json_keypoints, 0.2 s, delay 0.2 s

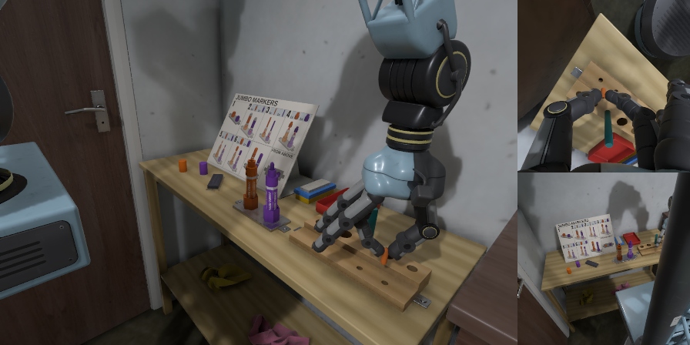R 571 -305 892, 0 0 -100, -55 83 -1, 4, tips 0 -15 175, 30 112 167, 0 12 177, -30 112 167. Camera 134 -455 1179, 63 69 -36, 74 -67 1
{"arm": {"points": [570.5, -304.7, 1011.6, 577.7, -315.0, 891.7, 564.5, -295.2, 891.5], "thumb": [0.0, -15.2, 175.2], "index": [30.3, 111.9, 167.4], "middle": [0.0, 11.9, 177.3], "ring": [-30.3, 112.0, 167.0]}}

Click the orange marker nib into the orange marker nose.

{"arm": {"points": [574.1, -230.6, 1103.3, 580.0, -239.2, 983.3, 568.9, -222.5, 983.2], "thumb": [0.0, -2.9, 169.3], "index": [30.3, 106.2, 171.2], "middle": [0.0, -8.2, 167.5], "ring": [-30.3, 99.1, 174.9]}}
